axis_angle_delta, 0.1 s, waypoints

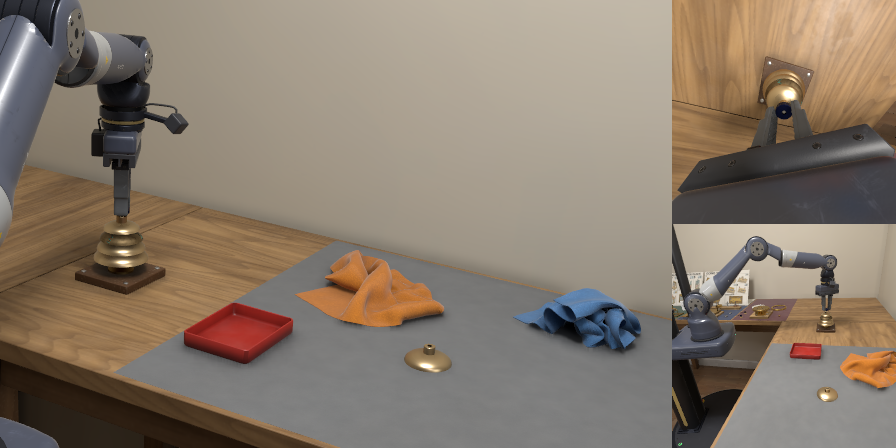R 684 71 922, 0 0 -100, -95 -33 0, 23. Base. Camera -688 -541 1403, 93 19 -31, 22 -97 8

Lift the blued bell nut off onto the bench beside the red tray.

position: 0.0 0.0 0.2; rotation: 0.01 -0.01 1.00 51.7; gripper: 0.0
base: 0.0 0.0 0.0
